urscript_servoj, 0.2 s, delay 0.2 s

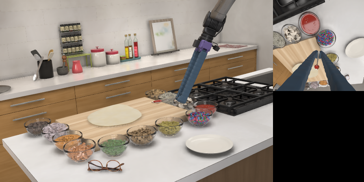R joints 17 38 92 33 52 -104, 819 -51 139, 18 40 -90, -91 41 0, 5. Torso joints 228. Camera -401 1040 602, 81 -54 -25, -57 -82 -7
servoj([0.2906, 0.6595, 1.5987, 0.5802, 0.9064, -1.8070])
rq_move(248)
set_torso([0.228])

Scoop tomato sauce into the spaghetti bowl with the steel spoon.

servoj([0.1587, 0.6655, 1.5935, 0.6006, 0.8652, -1.7392])
rq_move(255)
